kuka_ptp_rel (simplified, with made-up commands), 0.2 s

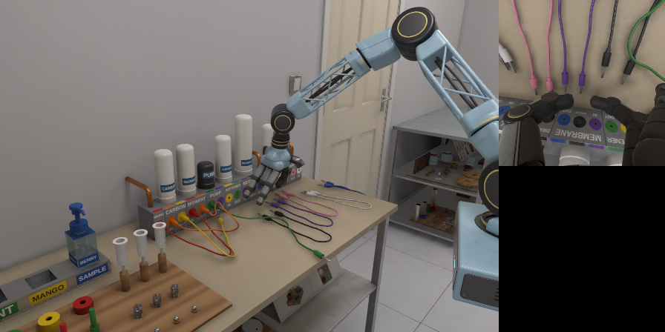R joints 45 46 43 99 -51 45 -54, 760 -210 878, 14 -11 -98, 23 97 -8, 26, tips 0 -25 158, 30 124 157, 0 24 160, -30 125 157. Torso joints 455. Base. Camera 244 987 1415, 43 -84 -33, -89 -46 0

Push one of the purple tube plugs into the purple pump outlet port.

PTP_REL {A1 -1.21, A2 1.29, A3 -2.62, A4 1.35, A5 -3.17, A6 -4.93, A7 2.58}
GRIP(25.8)
